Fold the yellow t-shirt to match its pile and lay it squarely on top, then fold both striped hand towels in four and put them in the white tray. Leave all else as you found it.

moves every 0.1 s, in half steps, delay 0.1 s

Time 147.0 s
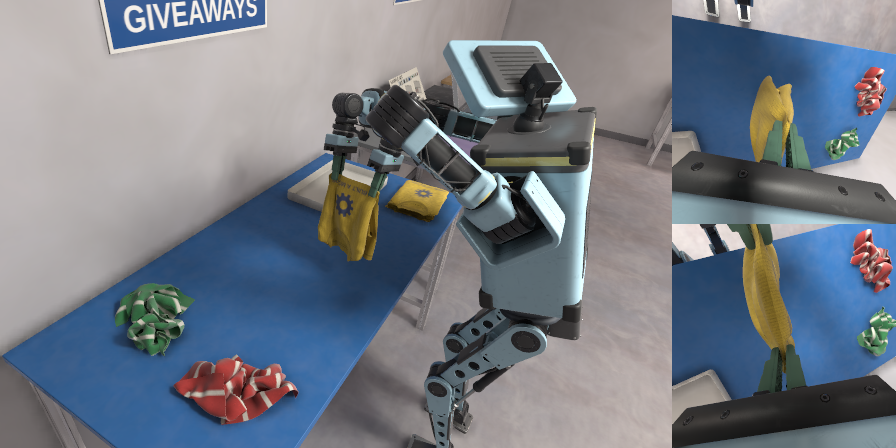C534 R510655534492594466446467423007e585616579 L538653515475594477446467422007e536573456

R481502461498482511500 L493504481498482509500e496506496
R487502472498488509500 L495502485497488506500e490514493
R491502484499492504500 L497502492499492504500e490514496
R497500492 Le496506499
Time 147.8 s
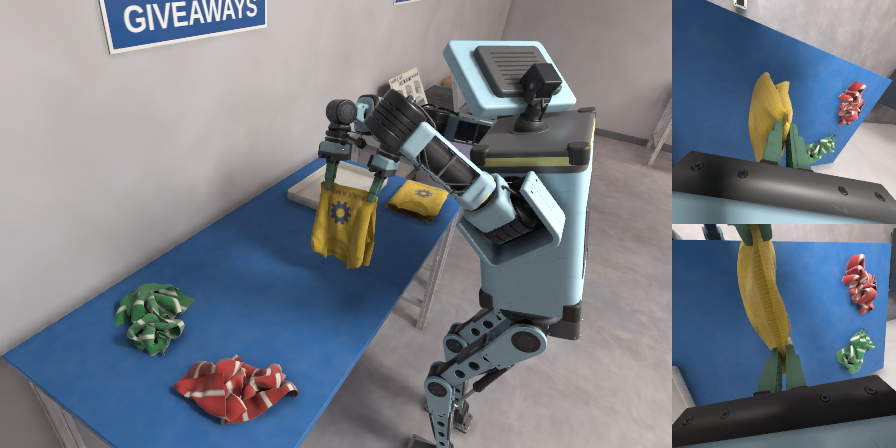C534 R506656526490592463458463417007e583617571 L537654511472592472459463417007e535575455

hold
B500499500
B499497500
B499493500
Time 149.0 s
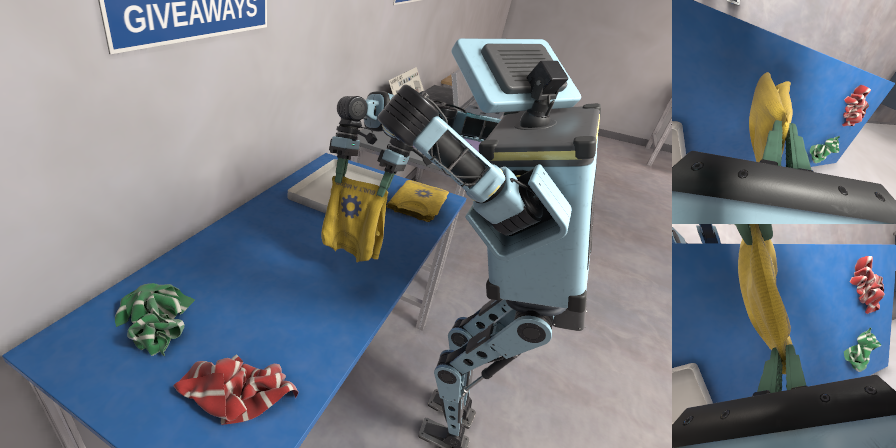C534 R516656538490592463458463417007e594617584 L546654522472592473459463417007e546575468

B494467500
B494466500
B494464500
B493463500
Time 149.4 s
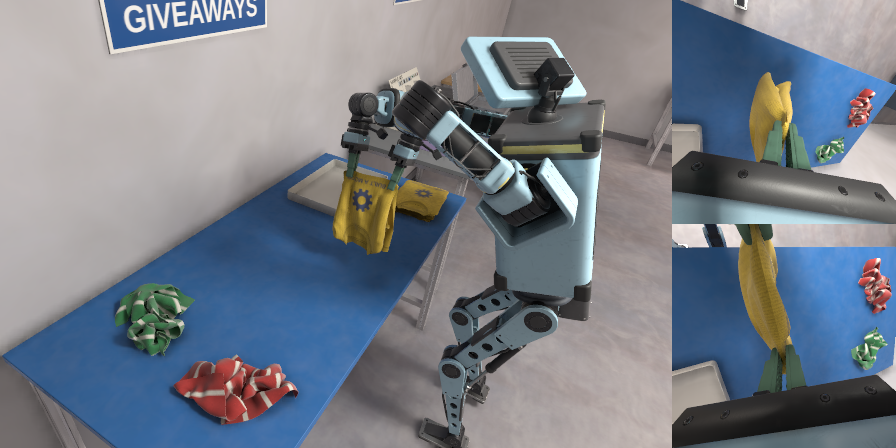C534 R525656549490592463458463417007e604617596 L556654533472592473459463417007e555575480

B493462500
B493461500
B493460500
B493460500
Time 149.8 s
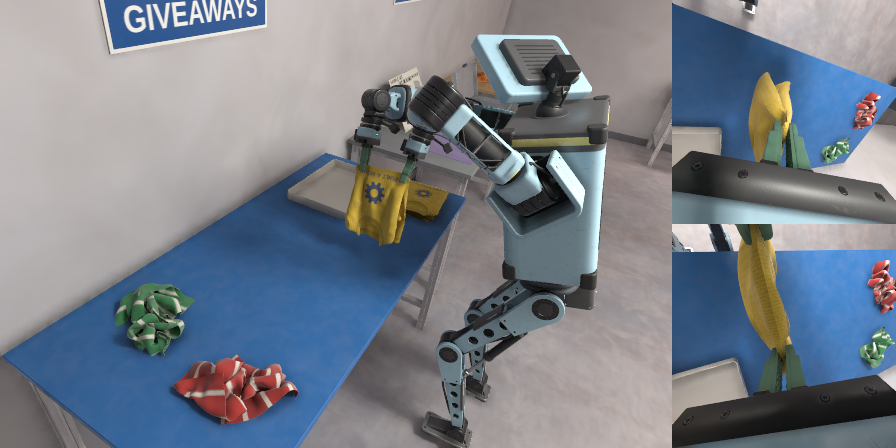C534 R534656560490592463458463417007e612617605 L565654544472592473459463417007e563575489

B493460500
B493461500
B493462500
B493463500
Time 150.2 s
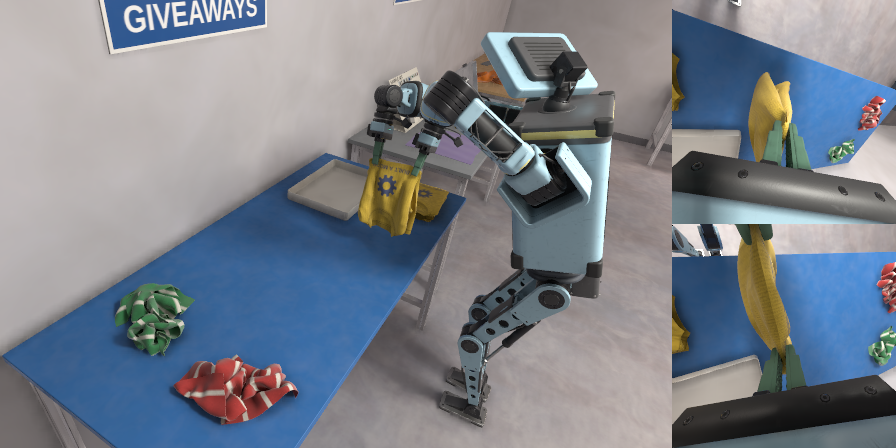C534 R547656575490592463458463417007e625617622 L578654560472592472459463417007e577575506

B494464500
B494466500
B494467500
B494469500
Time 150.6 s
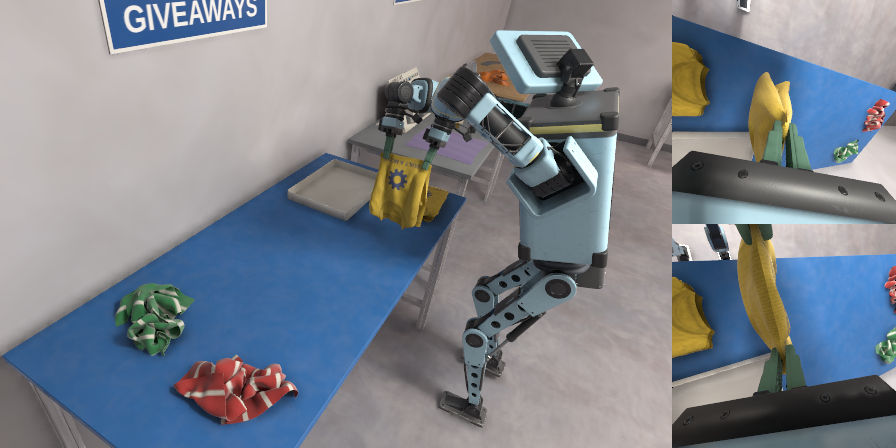C534 R555656586490592463458463417007e633617631 L586654570472592472459463417007e585575515

B495472500
B496475499
B496477499
B496480500
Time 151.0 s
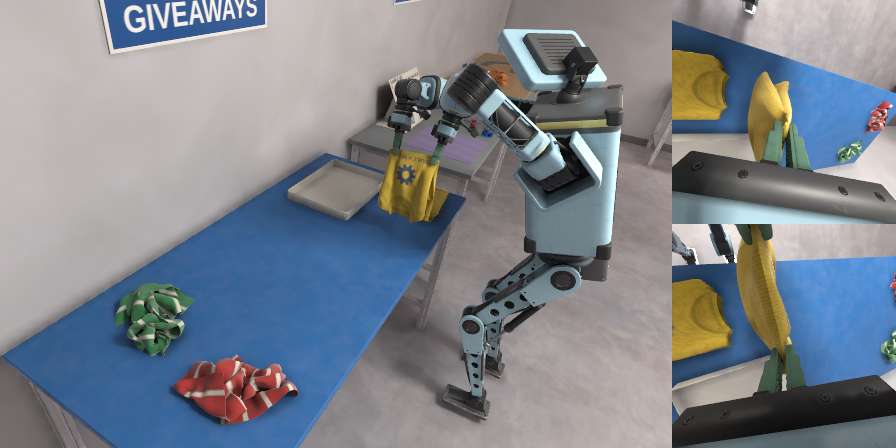C534 R564656596490592463458462417007e641617641 L594654580472592472459463417007e593575525

L500500500 B497483501
B498487500
B498490500
B499493500
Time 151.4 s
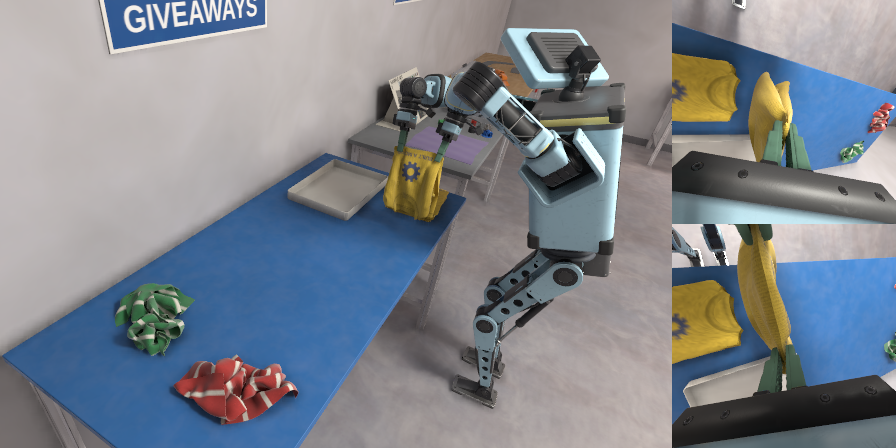C534 R569656602490592463458462417007e646617647 L599654586472592472459463417007e597575530

hold
hold
hold
hold
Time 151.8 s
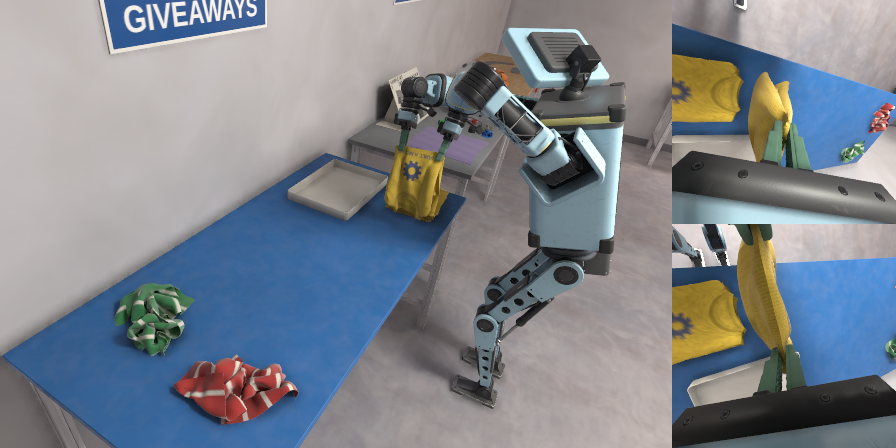C534 R569656603490592463458463417007e647617648 L600654587472592472459463417007e598575532

hold
hold
hold
hold
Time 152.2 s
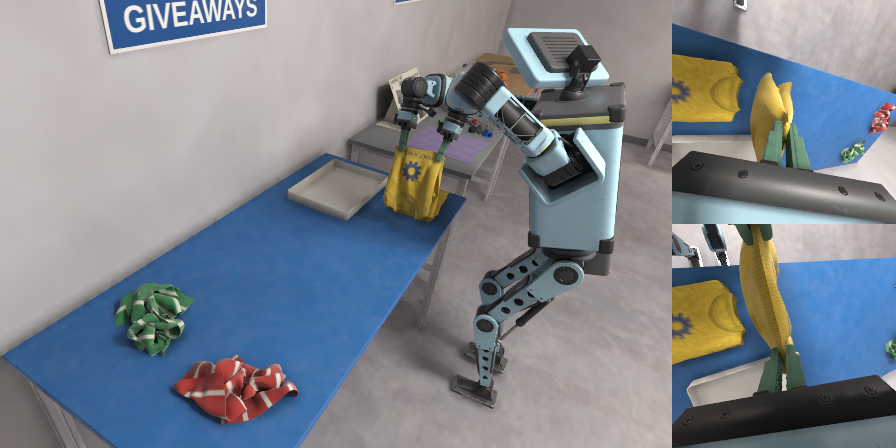C534 R569656603490592463458463417007e647617648 L600654587472592473459463417007e598575532

hold
hold
hold
hold
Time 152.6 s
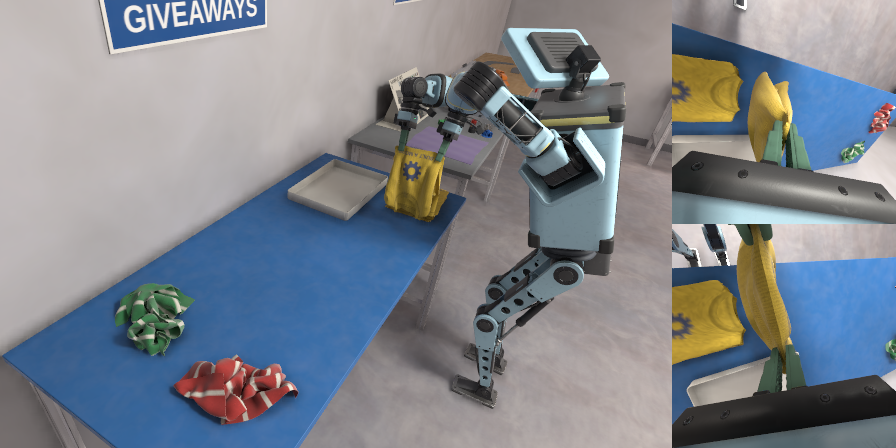C534 R569656603490592463458463417007e647617648 L600654587472592473459463417007e598575532

hold
hold
R501502501 L501502501
R503506505 L503506505
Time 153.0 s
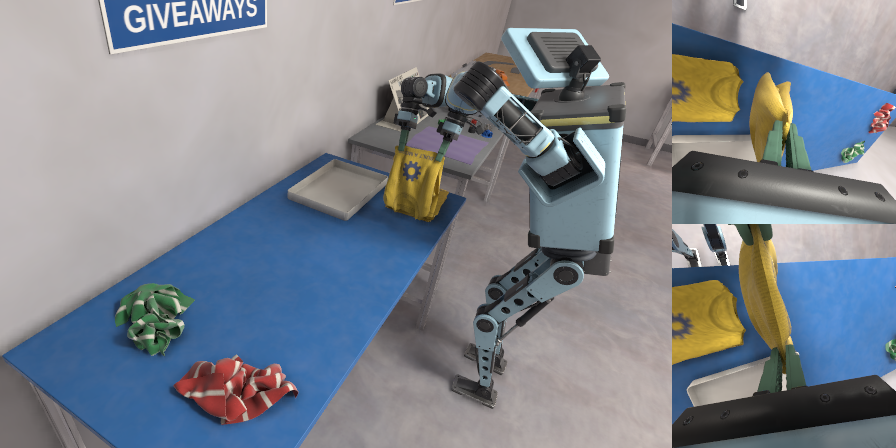C534 R569656603490592463458463417007e647617648 L600654587472592473459463417007e598575532

R503514511 L505512510
R505518515 L508518515
R510526519 L510526519
R513530525 L513530525
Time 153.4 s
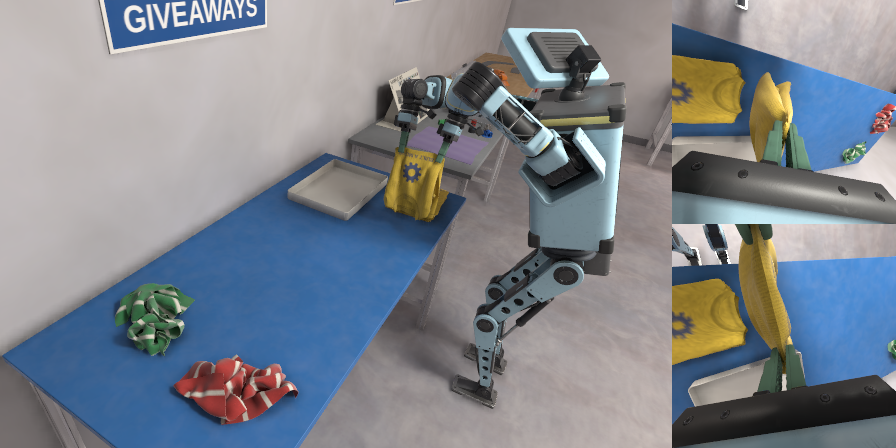C534 R570658605490592463458463417007e647618651 L601657589472592473459463417007e598576535

R513532528 L513532528
R513530528 L513530528
R513530528 L513530528
R513530528 L514530529
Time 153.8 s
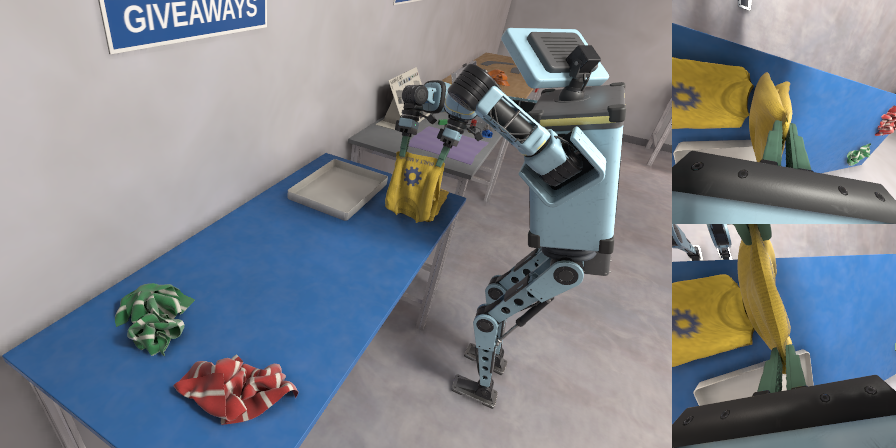C534 R573665610490592463458463417007e649623659 L604663595472592472459463417007e597579543

R514530529 L514530529
R513530530 L514530529e505514539
R513530530 L514530529e506512538
R514528529 L514528529e508514539
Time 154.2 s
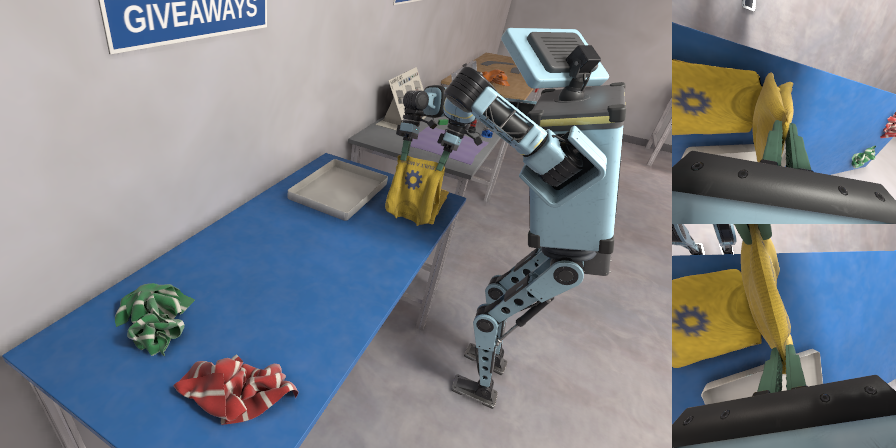C534 R576672616490592463458463417007e652628667 L607670601472592472459463417007e598583552

R514528529 L514528529
R514528529 L514528529
R516528530e514510529 L514528529
R516528530 L514528529
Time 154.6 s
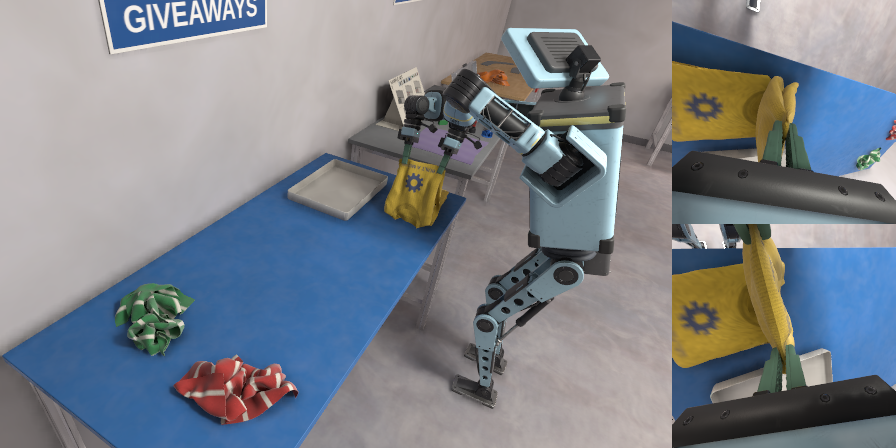C534 R579678623491592463458463417007e655632673 L610676607472592472459463417007e599587560

R515528532 L516528530
R516528530 L516528530
R516526530 L516528530
R515526532 L515526532
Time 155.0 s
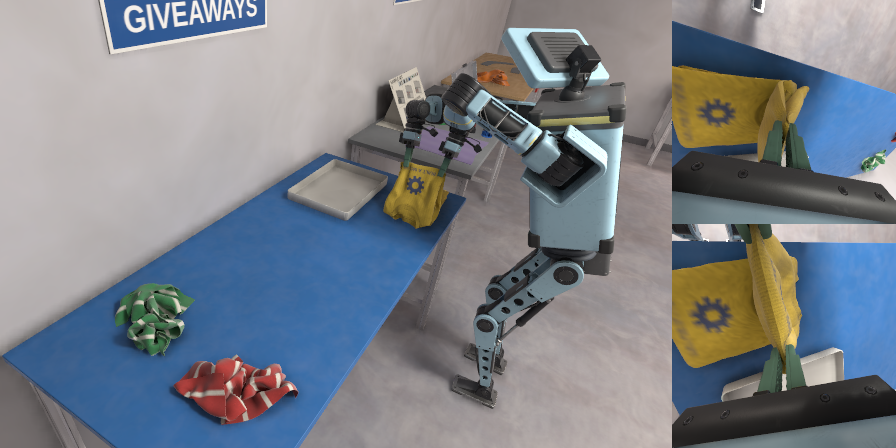C534 R583684629491592463458463417007e659635679 L614682613472592472459463417007e601592568

R515528532 L515526532
R516528530 L516528530
R514526529 L514528529
R514528529 L514528529
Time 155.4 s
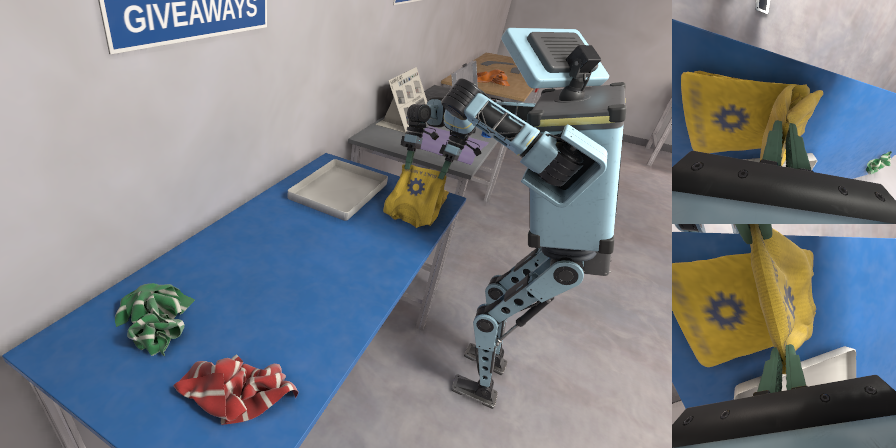C534 R586691637491592463458463417007e664640685 L617689621472592472459463417007e605599576

R515528532 L516528530e522518533
R515528532 L516528530e520522531
R515528532 L515526532e511538526
R514528529 L513528530e505550521
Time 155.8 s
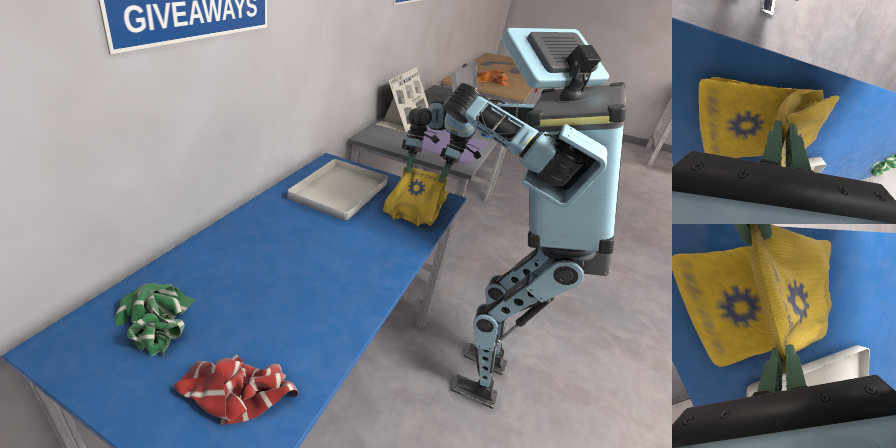C534 R589696642491592463458463417007e667642688 L620694627472592473459463417007e608602582

R513526530 L513528530e510546522
R513528530 L514528529e513544522
R516532530 L516530530e511550518
R514528529 L513528530e512554516
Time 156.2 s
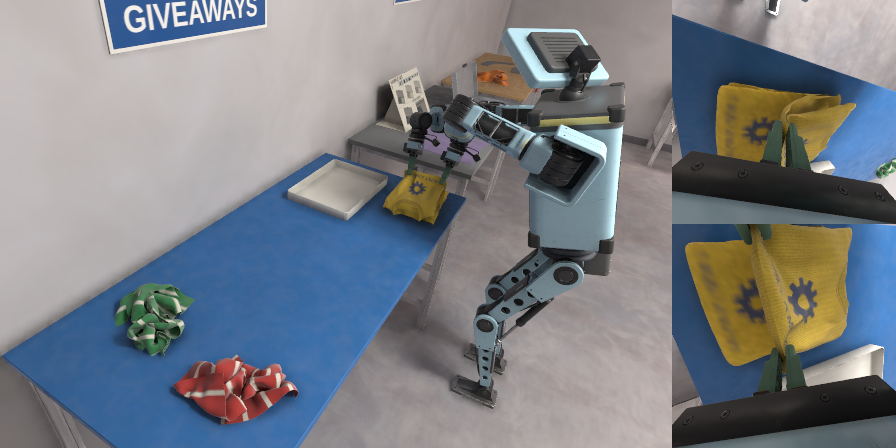C534 R593703649491592463458463417007e672646692 L624701634473592472459463417007e610615587

R514528529 L514530529e515556516
R514530529 L514530526499500501500e516556515
R511524526 L511526523e515546511
R510520519 L510520519e513532509
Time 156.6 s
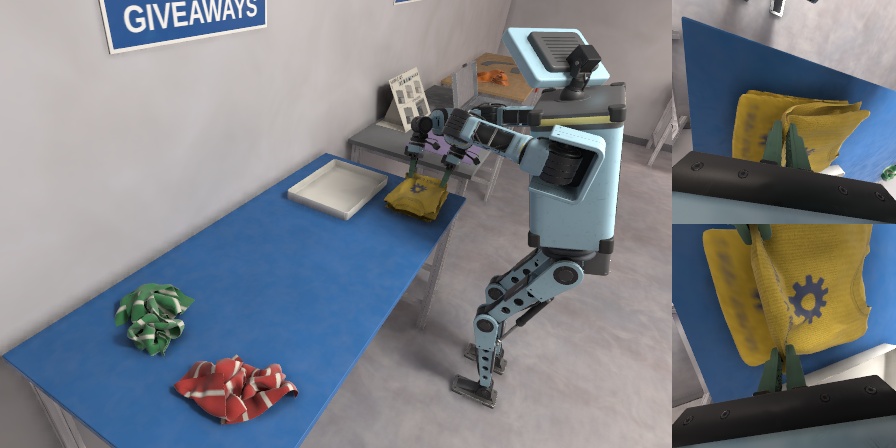C534 R595708655491592463458463417007e675647694 L626706639472592472459462417007e613624590

R506512511 L505512512
R505508507 L503508508
R502504504
hold
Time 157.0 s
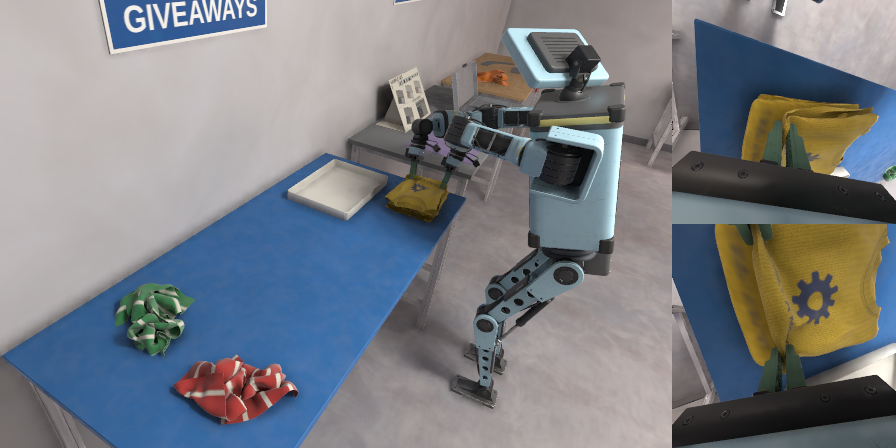C534 R597711658491592463458463417007e677649695 L628709642472592472459462417007e615629591

hold
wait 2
R501500501 L501502501501500499500
R504502504501500499500 L504504504
R506506508 L507504507503500500500
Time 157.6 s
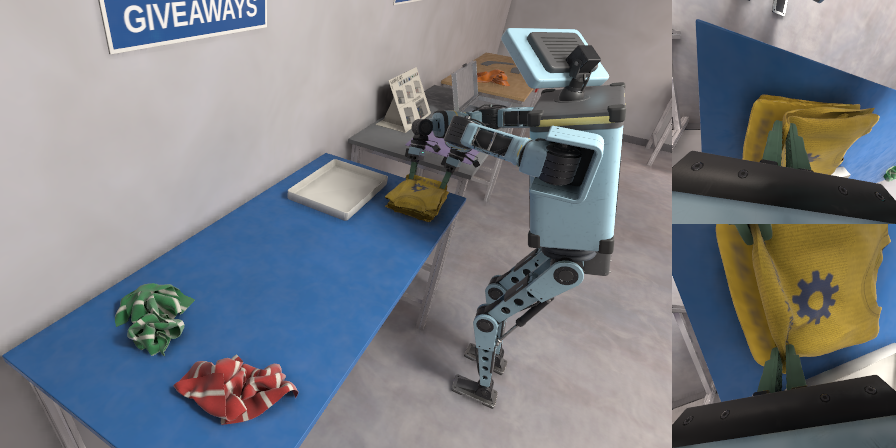C534 R597711658491592463458463417007e677649695 L628710643472592472459463417007e615629591

R509506511504500498500 L510506509503500500500e503516500
R511506512 L510506509503502497500e503522500
R509506511503500497500 L508506509e503520500
R508506509 L506504508503500500500
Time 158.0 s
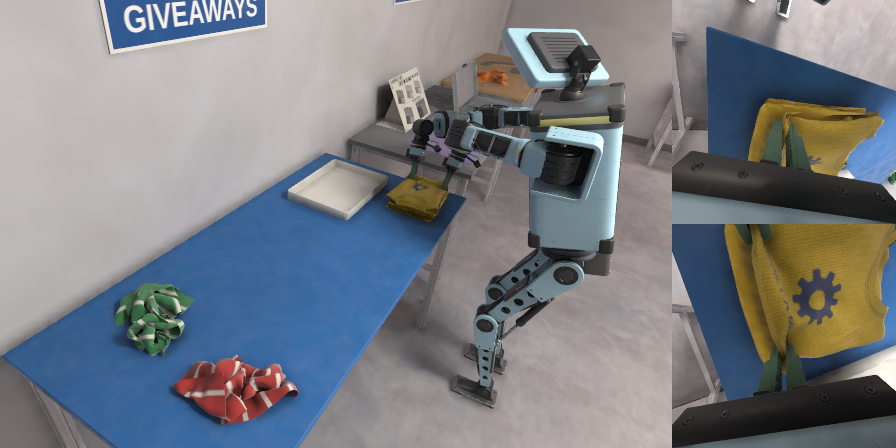C534 R599712660492593465458465417007e678649696 L630711644473593474458464417007e616632592

R506506505501500499500 L506506505503500500500
R503502505 L503502505
hold
hold
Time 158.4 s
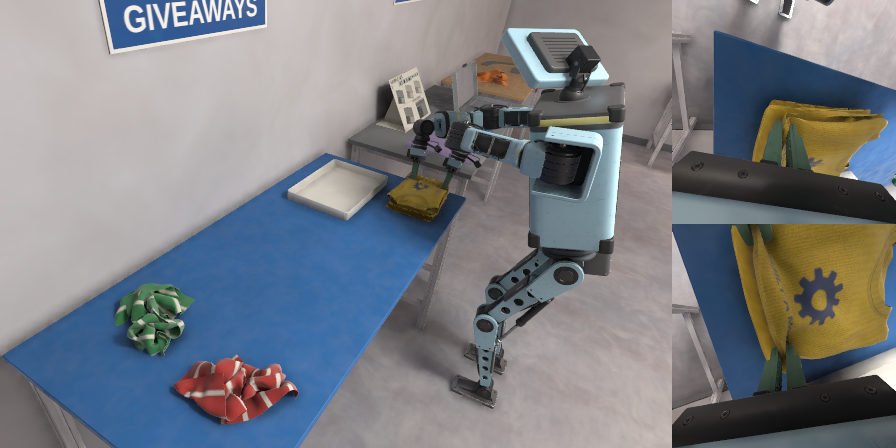C534 R600713661492593465457465416008e679649696 L631712646473593475457466416007e617634592

L500500500
R500502500501500499505 L500500500500500500505
R503500503 L500500503501500499500
R502498504503500500505 L503498505501500499506
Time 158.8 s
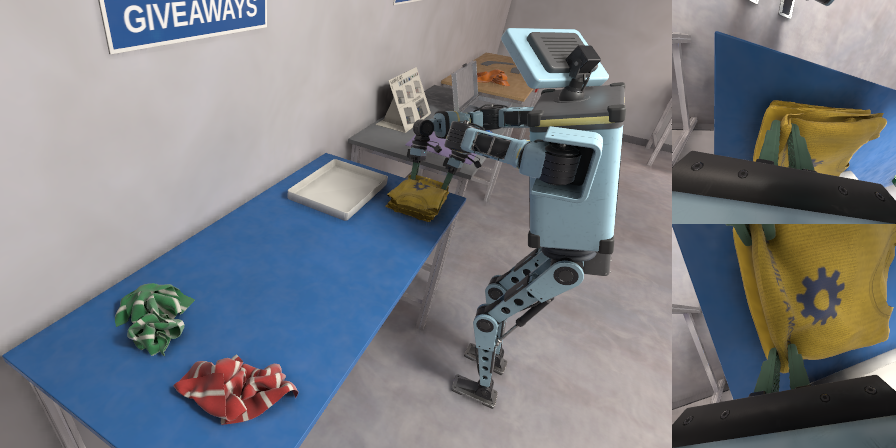C534 R600714662493594465457466416013e679649696 L631712646473593475457466416012e617634592

R502498507503500500500 L503498505501500499500
R503498505503500500509e500488503 L505498507503500497509e500510497
R505498507504500498500 L503500505
R503498505503500497509 L503500505503500500509
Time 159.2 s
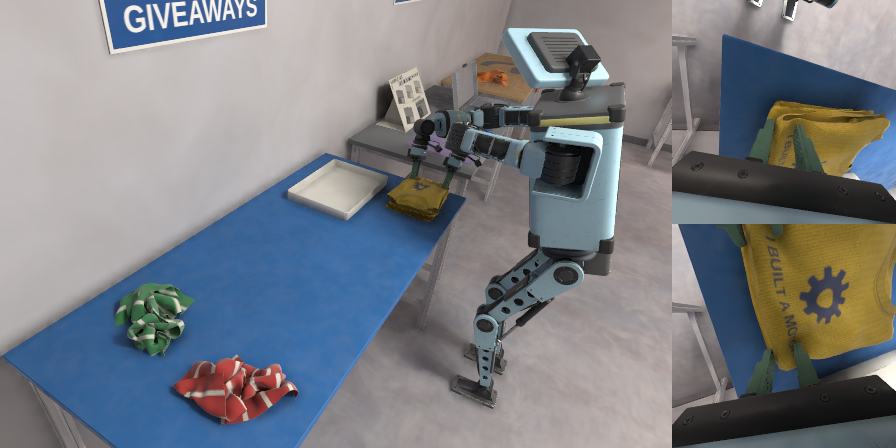C534 R601713663493594468457468416027e679648697 L632711647475594477457468416027e617635592

R504502504 L505500507503500500500
R503498505501500499509 L505498507504500498509
R505498507503500500500 L503498508
R503498505503500500500 L502498507
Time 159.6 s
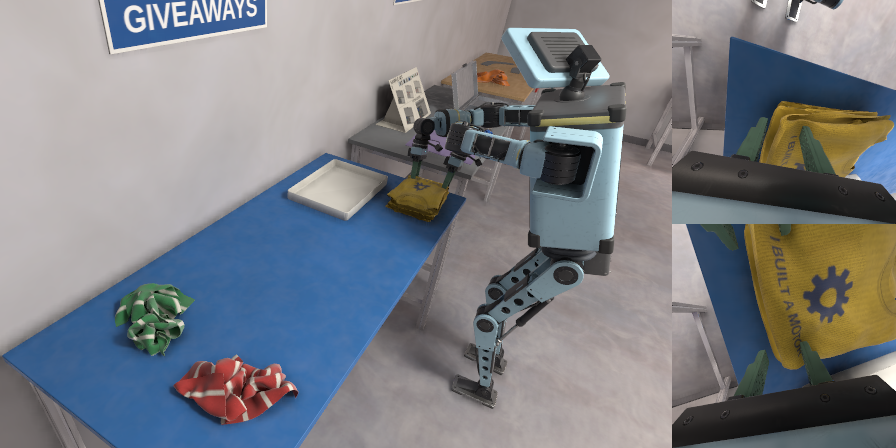C534 R602713664495595469457470415045e679647698 L632711648476595479457470415045e617635592

R502500504 L502500504501500499500
hold
hold
hold
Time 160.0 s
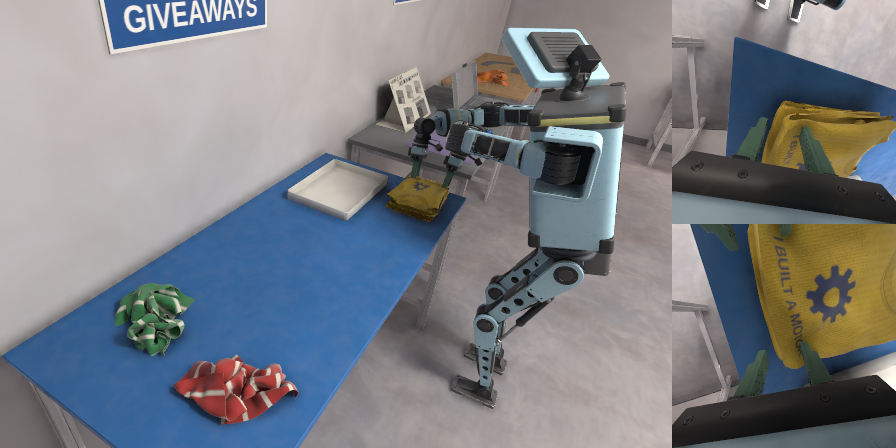C534 R602713665495595470456471415045e679647698 L633711649477595480456471415045e617635592

R501492501503500497500 L501492501503500500500
R503484505505500497504 L504482504504500498503
R505468507510500495500 L503468508510500495500
R506458508514500494500 L505458510512500492500
R503454505515500492500 L503454505514500491500
